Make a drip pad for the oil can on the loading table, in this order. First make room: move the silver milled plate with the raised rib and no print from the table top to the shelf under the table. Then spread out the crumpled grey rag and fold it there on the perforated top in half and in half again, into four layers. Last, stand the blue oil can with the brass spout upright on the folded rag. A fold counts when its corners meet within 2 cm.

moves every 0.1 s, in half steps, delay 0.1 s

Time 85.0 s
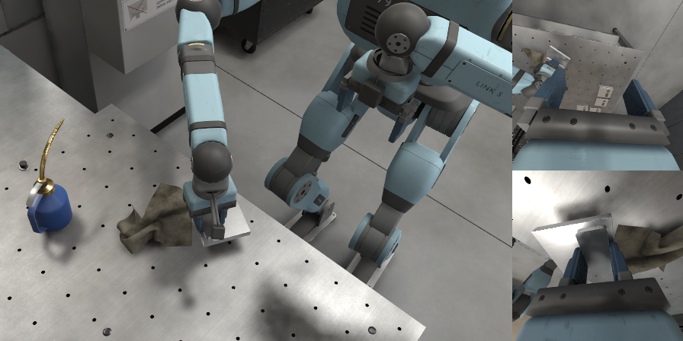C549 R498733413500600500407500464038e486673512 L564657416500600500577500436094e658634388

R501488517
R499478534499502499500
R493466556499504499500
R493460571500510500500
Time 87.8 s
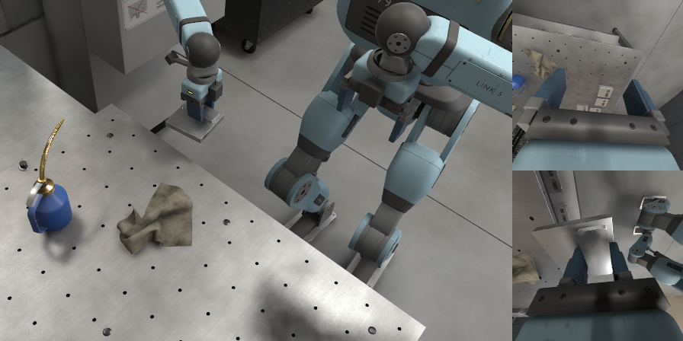C549 R489730492500600500555500584038e460674587 L564657416500600500577500436094e658634388

R470586543e510522543
R464596540e509520535
R466594539e509518529
R470586537499500501500e510520525
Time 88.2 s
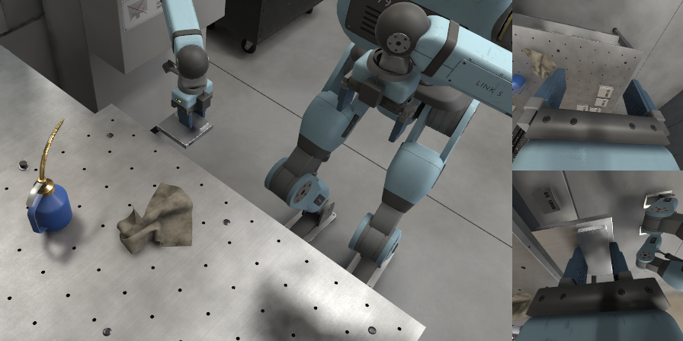C549 R482749502501600500563499578038e461678596 L564657416500600500577500436094e658634388

R478564528e507514517
R484540518
R493516507
R497502503
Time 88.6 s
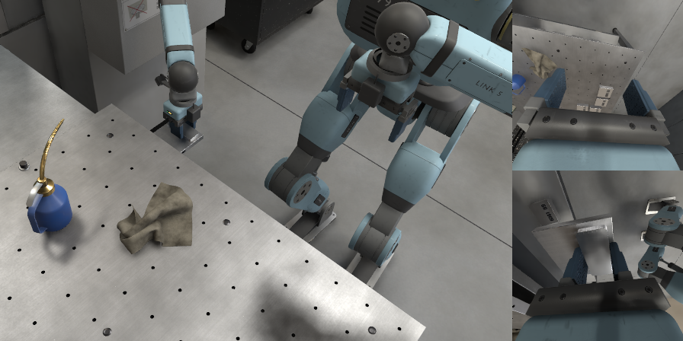C549 R477765508500600500563500578038e463682600 L564657416500600500577500436094e658634388

R500496500
hold
hold
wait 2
R501496499
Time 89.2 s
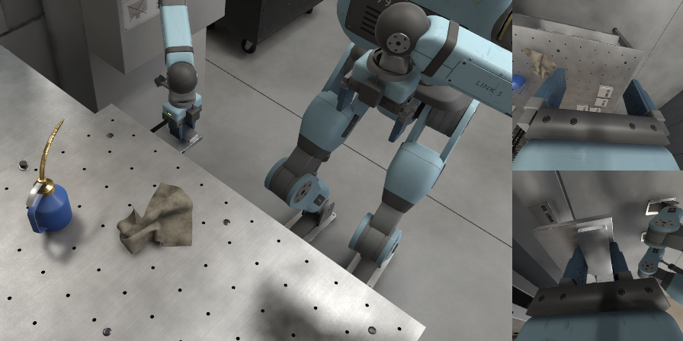C549 R477765508500600500563500578038e463682600 L564657416500600500577500436094e658634388

hold
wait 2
R500498500 L500502500
R500504500e499506501 L500506500e500506500
R500512500e500514503 L501514501e500516500
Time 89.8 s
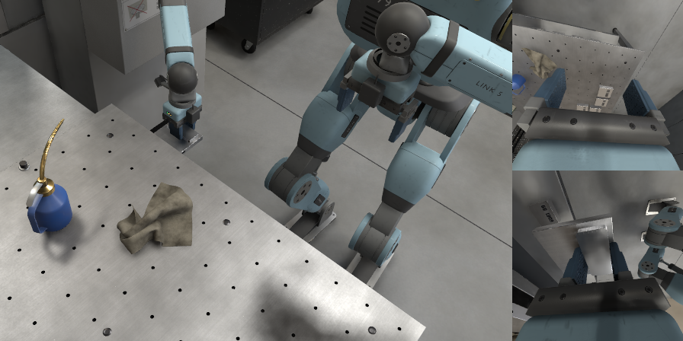C549 R477765508500600500563500578038e463682600 L564657416500600500577500436094e657634388

R500520500e500522503 L500522500e500524500
R500526500e500528503 L500530500e500530500
R500534500e500536500 L500538500e500536500
R500540500e500540500 L500544500e501542499
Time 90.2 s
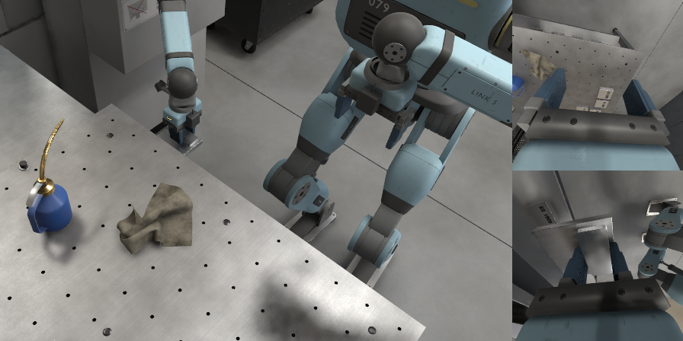C549 R477770508500600500563500578038e463687600 L564662416500600500577500436094e657639388

R500546500e501542499 L501550499e501546499
R500540500e500540500 L503544500e501542499
R500536500e500538500 L501538501e500538500
R500532500e499536501 L501534501e500536500
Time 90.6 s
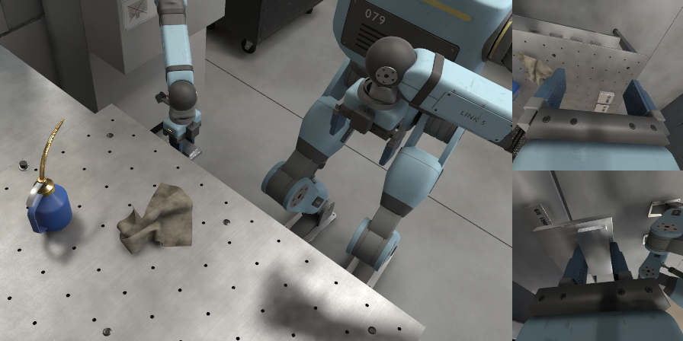C549 R477781508500600500563500578038e463696600 L564673416500600500577500436094e658649388

R500534500e499538501 L500536500e500538500
R500540500e500542500 L500542500e500542500
R500542500e500542500 L500544500e500544500
R500540500e500542500 L500544500e500544500
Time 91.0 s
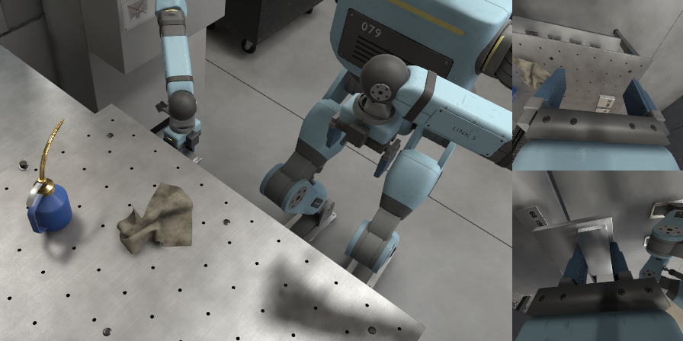C549 R477790508500600500563500578038e463705600 L564681416500600500577500436094e658658388

R500538500e501542501 L501542501e500544500
R500532500e500538503 L501536501e500538500
R501534499e499538501 L501538499e500538500
R501540499e500540500 L500542500e500542500
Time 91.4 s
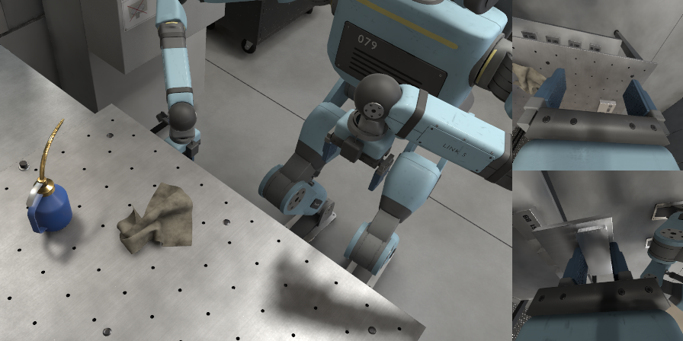C549 R477799508500600500563500578038e463715600 L564691416500600500577500436094e658667388

R500536500e499538501 L500538500e500538500
R500534500e500538503 L501538501e500538500
R500534500e500538503 L501538501e500540500
R500538500e500538500 L501540499e500540500
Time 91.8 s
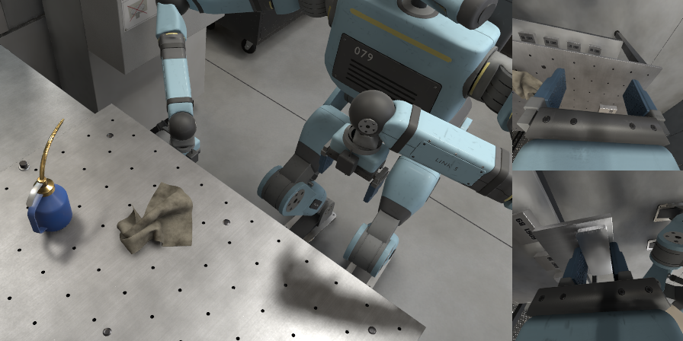C549 R477808508500600500563500578038e463724600 L564700416500600500577500436094e658676388

R500538500e499538501 L500540500e500540500
R500538500e500540503 L500540500e500542500
R500534500e500538503 L500538500e500540500
R500534500e500536503 L500538500e500538500
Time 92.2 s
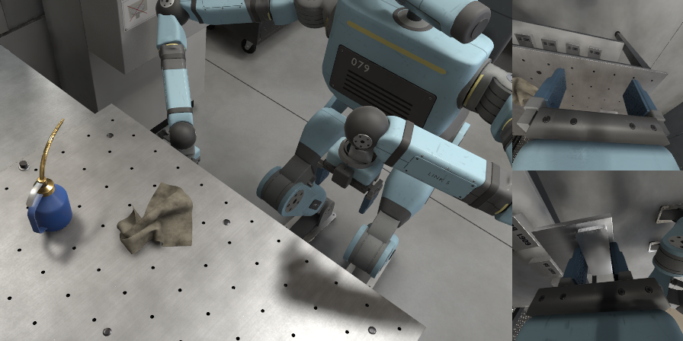C549 R477817508500600500563500578038e463733600 L564709416500600500577500436094e658685388

R500536500e500536500 L501538501e500538500
R500534500e499536501 L501536501e500536500
R500534500e500538503 L500538500e500538500
R500536500e500538503 L500540500e500540500
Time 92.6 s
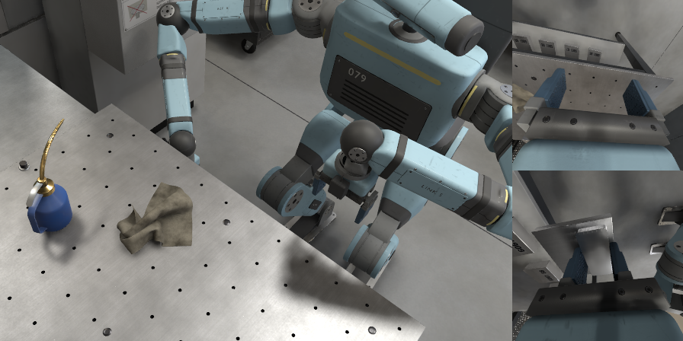C549 R477825508500600500563500578038e463741600 L564717416500600500577500436094e658693388

R500536500e500538500 L500538500e500538500
R500534500e499538501 L501538499e500538500
R500536500e499540501 L503540500e500542500
R500536500e500540503 L501538501e500542500
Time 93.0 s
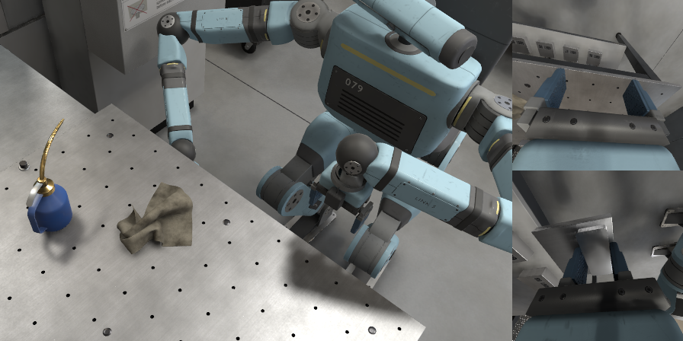C549 R477834508500600500563500578038e463750600 L564726416500600500577500436094e658702388

R500530500e500536503 L500532500e499536501
R500522500e499530504 L500526500e499530501
R500514500e499522501 L500518500e497520500
R500508500 L500510500e500510500
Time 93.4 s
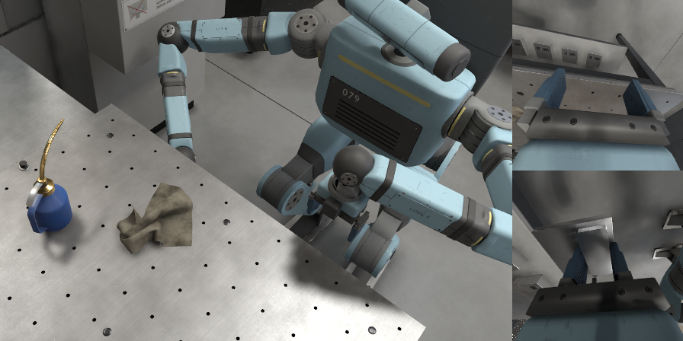C549 R477842508500600500563500578038e463758600 L564733416500600500577500436094e658710388

hold
hold
hold
hold
hold
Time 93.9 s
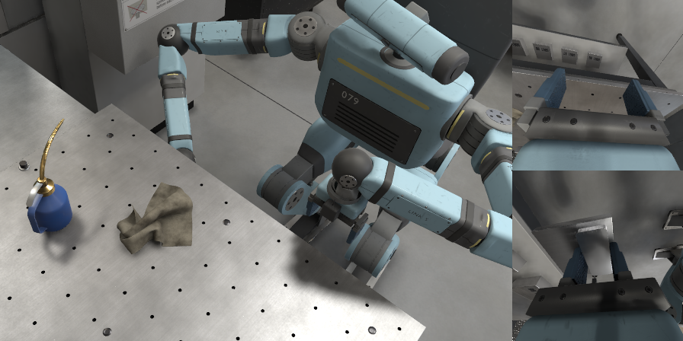C549 R477843508500600500563500578038e463760600 L564735416500600500577500436094e658712388

R486496495
R465498491
R440500484
R419504479
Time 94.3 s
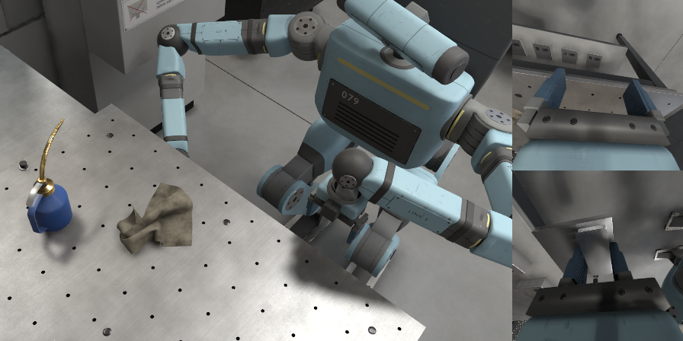C549 R472843507500600500563500578038e463760600 L564735416500600500577500436094e658712388

R408506477
R404506476
R402506480
R406508489
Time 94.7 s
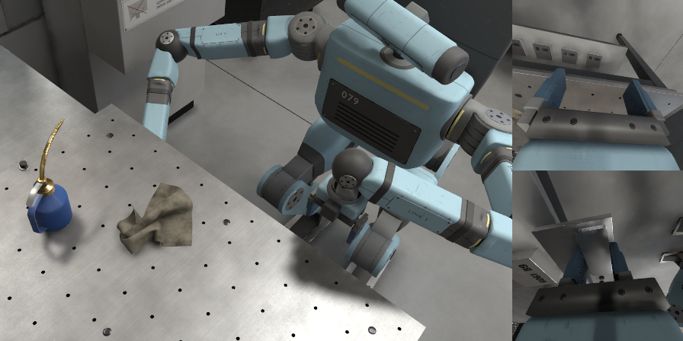C549 R451845501501600500563500578038e462761594 L564735416500600500577500436094e658712388

R408510498e497502473
R412512502e497502473
R419512489e499510459
R425512473e502516443
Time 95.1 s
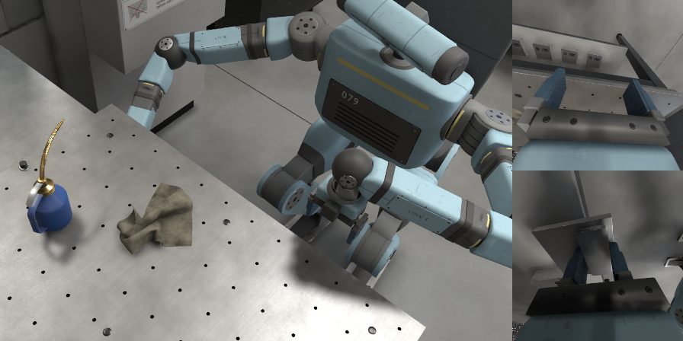C549 R431848501501600500563500578038e462762588 L564735416500600500577500436094e658712388

R428510460e504516429
R435508459
R451504465
R469500475
